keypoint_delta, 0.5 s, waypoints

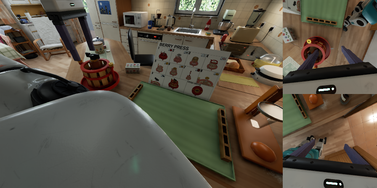R 369 124 -181, 0 100 0, 53 0 -85, 128. L -243 162 427, 1 100 0, -17 0 -99, 100. Base. Head 58 44. Camera 471, 0 69 72, 100 0 0

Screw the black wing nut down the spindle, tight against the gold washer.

done
